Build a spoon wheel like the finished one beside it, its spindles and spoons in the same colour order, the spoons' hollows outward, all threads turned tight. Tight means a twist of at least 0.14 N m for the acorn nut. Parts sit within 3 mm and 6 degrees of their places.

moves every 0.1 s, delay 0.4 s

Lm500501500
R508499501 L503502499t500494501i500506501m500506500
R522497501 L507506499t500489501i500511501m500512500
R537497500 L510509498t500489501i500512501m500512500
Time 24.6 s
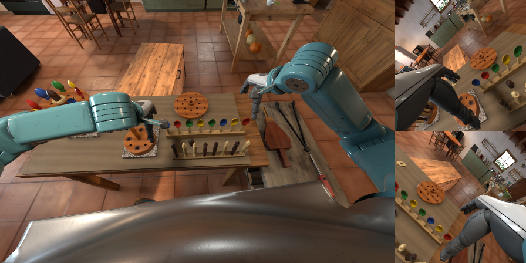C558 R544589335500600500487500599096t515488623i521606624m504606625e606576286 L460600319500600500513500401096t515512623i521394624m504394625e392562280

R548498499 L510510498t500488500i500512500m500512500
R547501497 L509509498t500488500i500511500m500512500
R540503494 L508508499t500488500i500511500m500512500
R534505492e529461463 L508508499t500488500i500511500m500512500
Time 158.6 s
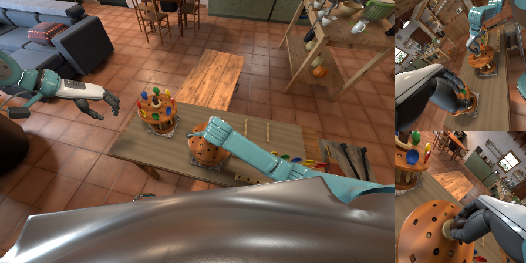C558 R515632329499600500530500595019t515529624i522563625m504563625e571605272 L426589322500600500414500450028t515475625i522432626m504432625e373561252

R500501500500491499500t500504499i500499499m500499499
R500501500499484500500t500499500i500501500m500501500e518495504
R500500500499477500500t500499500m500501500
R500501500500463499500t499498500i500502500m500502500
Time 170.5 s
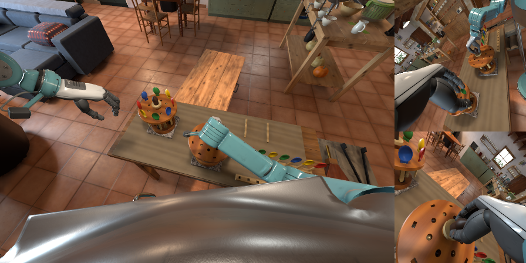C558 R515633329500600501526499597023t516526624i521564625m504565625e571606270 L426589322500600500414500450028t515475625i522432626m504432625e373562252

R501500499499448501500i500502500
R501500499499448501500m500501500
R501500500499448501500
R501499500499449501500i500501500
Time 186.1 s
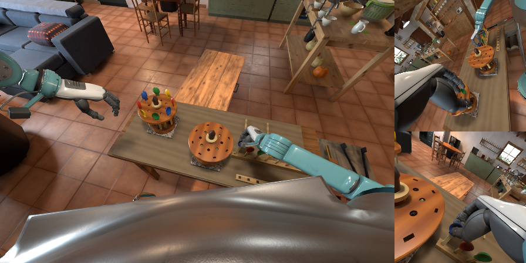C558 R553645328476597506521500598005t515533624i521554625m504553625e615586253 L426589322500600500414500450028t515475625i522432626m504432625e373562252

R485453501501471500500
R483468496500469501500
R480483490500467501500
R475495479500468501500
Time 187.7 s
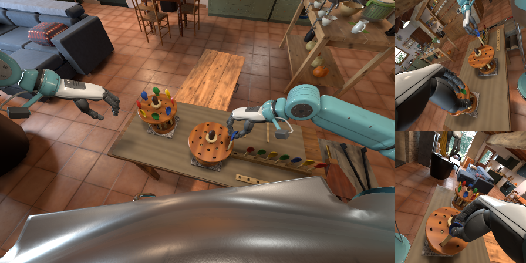C558 R533608316483597483421497561005t515533624i521553625m504553625e622566272 L426589322500600500414500450028t515475625i522432626m504432625e373561252

R501509500500498500500
R500506500
hold
R500500500
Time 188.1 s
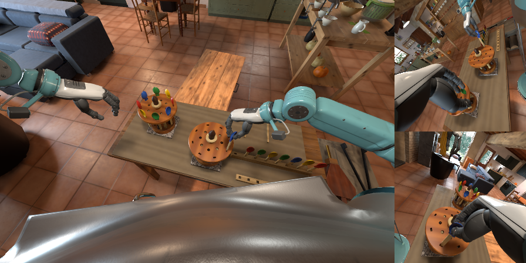C558 R532610316482597483421497561005t515533624i521553625m504553625e622567272 L426589322500600500414500450028t515475625i522432626m504432625e373561252

Rt502513496
R500501500500499500500
R500507499500496500500
R500515499501494500500
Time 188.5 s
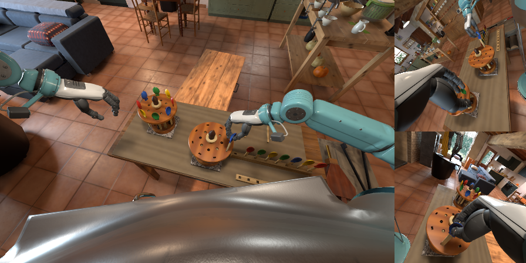C558 R532613316483597482420497560005t515533624i521553625m504553625e621568272 L426589322500600500414500450028t515475625i522432626m504432625e373561252

R500525499501494501500
R500531499500495501500
R500533500500497500500
R500532500
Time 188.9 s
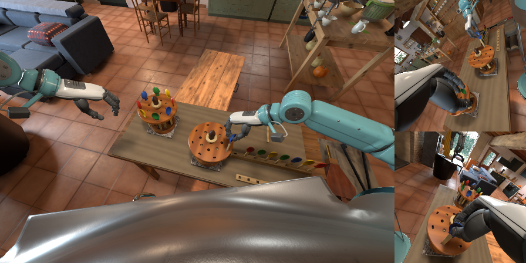C558 R532615316484597482418497557005t516533624i521553625m504553625e621568272 L426589322500600500414500450028t515475625i522432626m504432625e373561252

R500526500
R500518500
R500511500
R500506500
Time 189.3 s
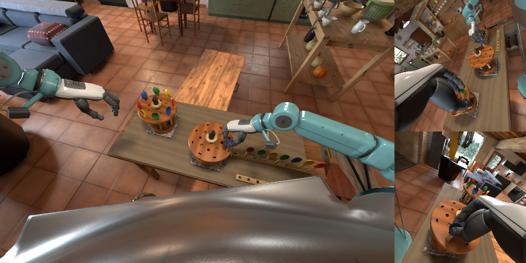C558 R532628315484597481415496552005t516533624i521553625m504553625e619573271 L426589322500600500414500450028t515475625i522432626m504432625e373561252

hold
hold
hold
Rt501506499i499496499m500498499
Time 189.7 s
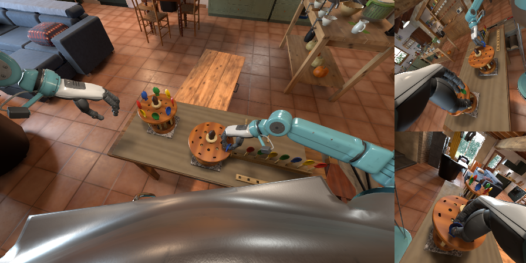C558 R532635315484597482415496552005t516533624i521553625m504553625e617576270 L426589322500600500414500450028t515475625i522432626m504432625e373561252

R500499500t501500500i500499500m500499500
Rt500499500i500501500m500501500
R500497500t500499500i500501500m500502500
R500488500t500499500i500502500m500503500
R500479500t500498500i500503500m500503500
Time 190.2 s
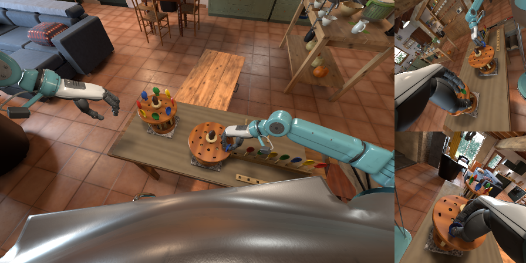C558 R532635315484597482415496552006t516533624i521554626m504553625e617576270 L426589322500600500414500450028t515475625i522432626m504432625e373561252

R500480500500501500500t499493500i500511500m500511500
R502486500501503499500t499495500
R508491503503510497500t500498500
R516495506505518495500t500501500m500503500
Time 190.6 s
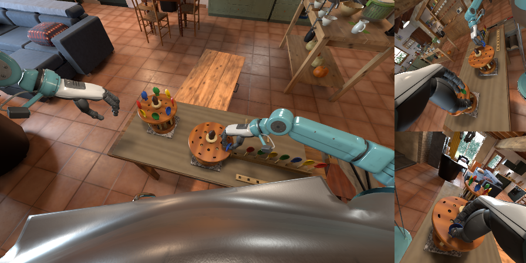C558 R532632315484597482415496552010t516531624i521556626m504555625e617576270 L426589322500600500414500450028t515475625i522432626m504432625e373561252

R528499508507525493500
R538503508507529491500
R544510505506530490500
R546516503506530490500
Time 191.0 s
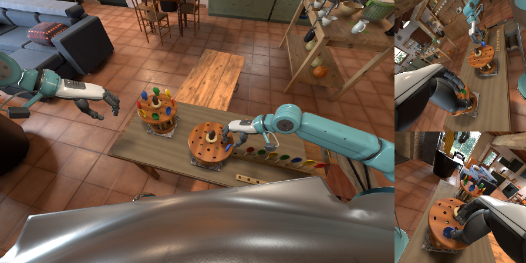C558 R535626316485598486420497560025t515526624i521566626m504566625e620572270 L426589322500600500414500450028t515475625i522432626m504432625e373561252

R547521500504529490500
R547524498503528490500
R547526497502525490500
R547527497501523491500
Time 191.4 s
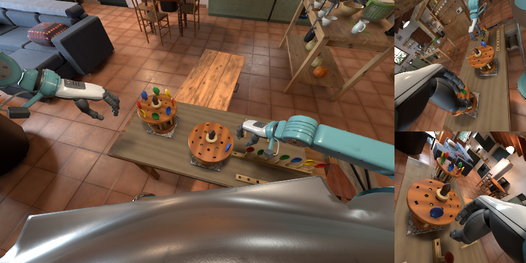C558 R551629320495600499451498587024t515527624i521566626m504566625e625568261 L426589322500600500414500450028t515475625i522432626m504432625e373561252

R548526497499522491500
R546525497499521491500
R539522497499519492500
R530518498498517493500
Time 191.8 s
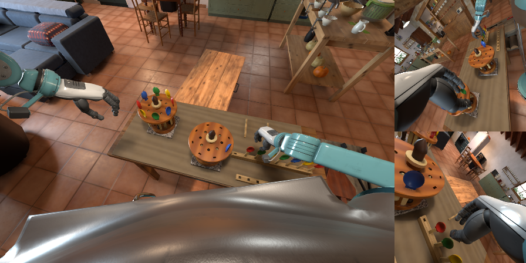C558 R571638319510600503487498599024t515527624i521566626m504566625e627568253 L426589322500600500414500450028t515475625i522432626m504432625e373561252

R516516499499512495500
R505517500
R500519499500501499500
R500518500
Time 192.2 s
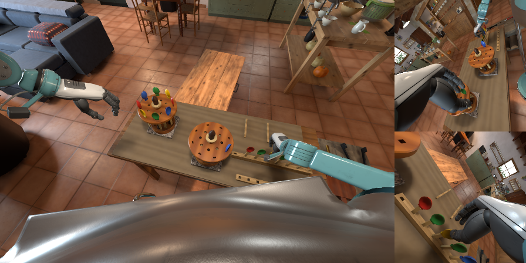C558 R590648318521598497516500599024t515527624i521566626m504566625e625572249 L426589322500600500414500450028t515475625i522432626m504432625e373561252

R500512500
hold
hold
hold
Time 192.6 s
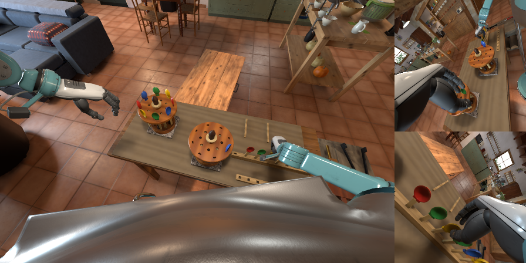C558 R592656317524597494524500597024t515527624i521566626m504566625e622578247 L426589322500600500414500450028t515475625i522432626m504432625e373561252

Rt500505500i500493500m500495500
R500501501
Rt500505500i500493499m500495500
R501501501t500504500i500493499m500495500
R501501501t500504500i500494500m500495500
Rt500504500m500495500
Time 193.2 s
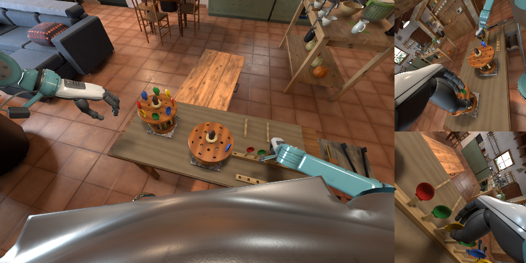C558 R592658317524597494524500597022t515528624i521565626m504565625e620580247 L426589322500600500414500450028t515475625i522432626m504432625e373561252

Rt500499500i500501500m500494500
R500498499m500497500
R500487499t500507498i499494498m500499499
R500476500t501513496i499491497m500499498e510484506
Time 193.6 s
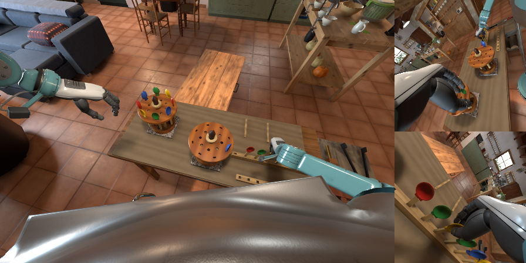C558 R593658318524597495524500597009t515533624i522556626m504558626e620580247 L426589322500600500414500450028t515475625i522432626m504432625e373561252

R500474500t501516496i499489497m500497498
R499477501499499500500t501514496
R496483504499494500500
R492486510500486500500i499490496m500496498
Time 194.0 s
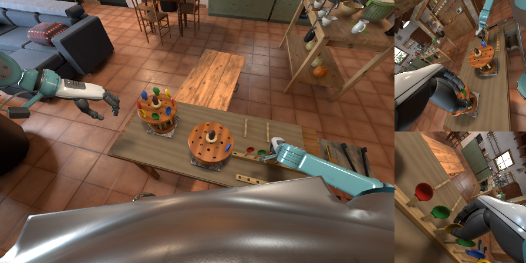C558 R593656318524597494524500597008t515533625i521556625m504555626e621579247 L426589322500600500414500450028t515475625i522432626m504432625e373561252

R483485520500477500500
R474480529500471500500
R469475534501467500500
R467473534501466501500
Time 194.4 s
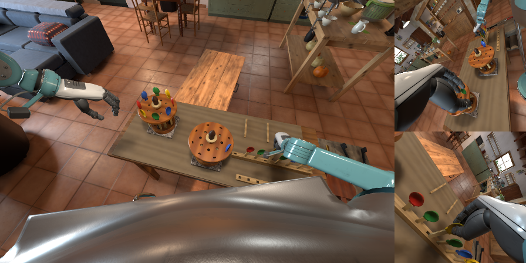C558 R592646318524597495520500598005t515535624i521554626m504556625e625572249 L426589322500600500414500450028t515475625i522432626m504432625e373561252

R467473531501466501500
R467473527500466501500
R468474521500465500500
R469474517501465500500
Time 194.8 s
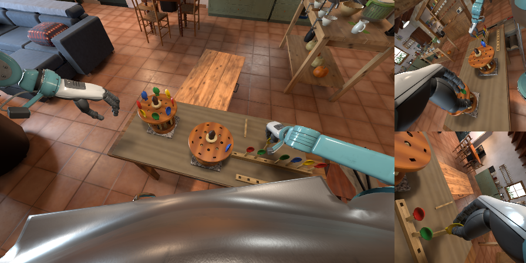C558 R582638330525597505481500598005t515535624i521554626m504556625e626568256 L426589322500600500414500450028t515475625i522432626m504432625e373561252

R471475511501465501500
R472477507500466501500
R475479505500466501500
R476481504500465501500
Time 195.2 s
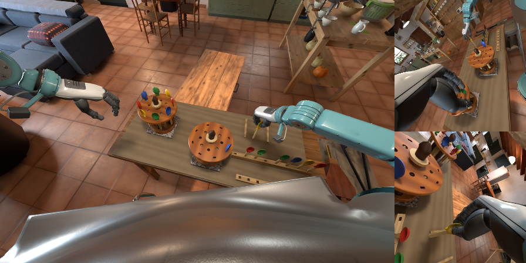C558 R568627341519597516436500577005t515535624i521554626m504556625e625565266 L426589322500600500414500450028t515475625i522432626m504432625e373561252

R476482502500465501500
R476483501500465501500
R475486501500465500500
R472489500500465500500
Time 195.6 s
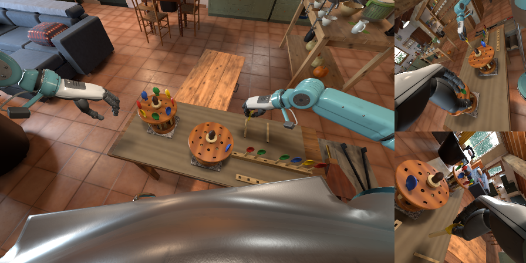C558 R556617346508597524407498537005t515535624i521554626m504556625e623563275 L426589322500600500414500450028t515475625i522432626m504432625e373561252

R469493499499466500500
R469496498499466500500
R474498498500466500500
R481500498500468501500
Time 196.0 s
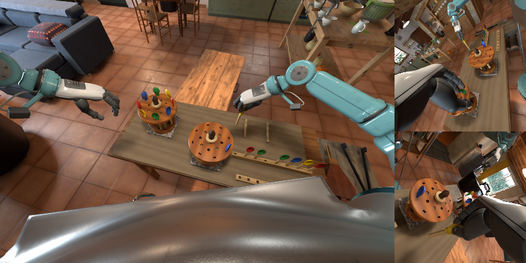C558 R545610346494597524401497487005t515535624i521554626m504556625e615566285 L426589322500600500414500450028t515475625i522432626m504432625e373561252

R489502499500475500500t503513496i499490496m500497498
R496503499500482500500
R500503500500491500500
hold
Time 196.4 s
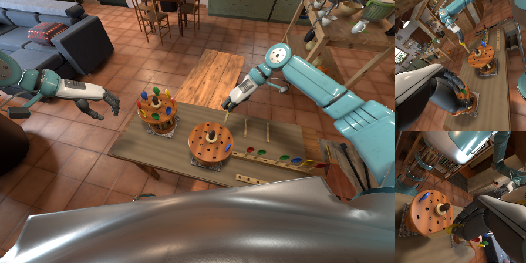C558 R532608345483597518420497441005t514535624i521554626m504556625e600568298 L426589322500600500414500450028t515475625i522432626m504432625e373561252

R500500500
hold
R500501499
R504503494
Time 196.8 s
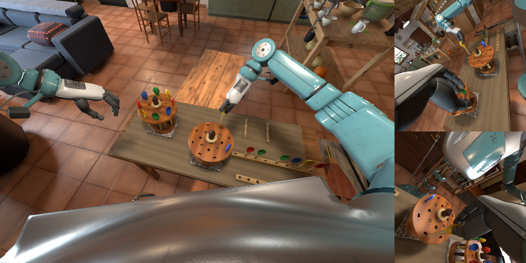C558 R529609345478597512439496421005t515535624i521554626m504556625e592568304 L426589322500600500414500450028t515475625i522432626m504432625e373561252

R507505490
R505505493
R501505498
R499507502499499499500
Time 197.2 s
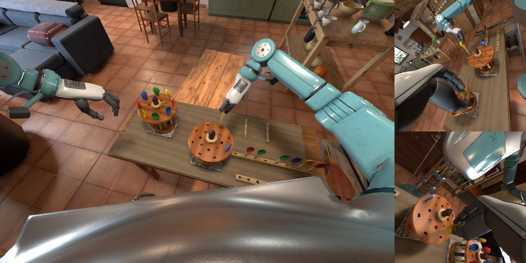C558 R529609345478597512439496421005t515535624i521554626m504556625e592568304 L426589322500600500414500450028t515475625i522432626m504432625e373561252

R498508503
R499505502
hold
hold
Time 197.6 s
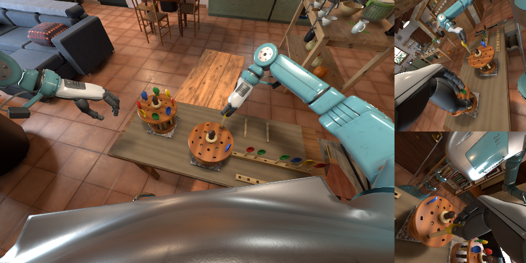C558 R531611342478597512439496421005t515535624i521554626m504556625e594569302 L426589322500600500414500450028t515475625i522432626m504432625e373561252

R500500500
R499501500500499500500
R498507502498498499500
R498515505497497498500
